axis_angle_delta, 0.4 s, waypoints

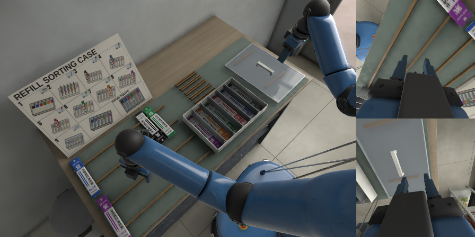R 376 -402 108, 10 -1 -99, -15 -99 0, 44. L 496 343 76, -4 10 -99, 96 29 -1, 44. Base. Camera 246 395 830, 35 -34 -87, -76 -65 -5

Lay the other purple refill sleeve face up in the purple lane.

right position: 0.0 0.0 0.0; rotation: 0.51 -0.54 -0.67 0.2
left position: 3.8 9.3 -0.2; rotation: 0.05 0.03 1.00 39.5
base: 0.0 0.0 0.0
